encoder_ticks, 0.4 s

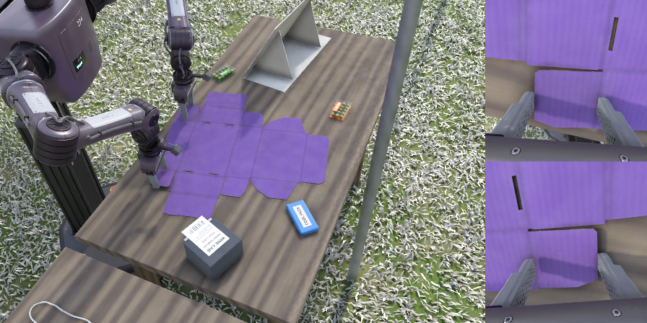R joints 93 48 -118 119 -63 -9 -22, 375 -174 23, 0 6 -100, -1 -100 -6, 71. L joints 95 44 -119 117 -62 -8 -20, 380 154 24, 0 -6 -100, -1 -100 6, 71. Torso joints 741. Base. Camera 891 -1109 1156, -17 66 -73, 98 19 -6
3105,2596,709,3398,1331,1944,1797,71,3123,2543,692,3383,1345,1960,1822,71,741,0,0,2048

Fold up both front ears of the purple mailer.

3127,2614,720,3419,1336,1974,1800,70,3133,2564,718,3401,1341,1985,1818,70,746,0,0,2048
